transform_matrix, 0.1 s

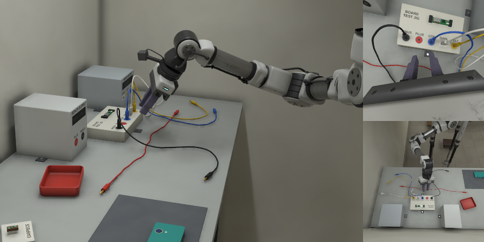R 835 -113 88, 51 4 -86, 47 -85 24, 27. Camera 303 1064 524, 31 -89 -34, -93 -35 6
matrix: 0.716 0.473 0.513 0.835 0.530 -0.847 0.041 -0.113 0.454 0.243 -0.857 0.088; gripper: 0.027

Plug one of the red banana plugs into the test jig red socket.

matrix: 0.678 0.618 0.397 0.831 0.685 -0.728 -0.037 -0.145 0.266 0.297 -0.917 0.091; gripper: 0.031
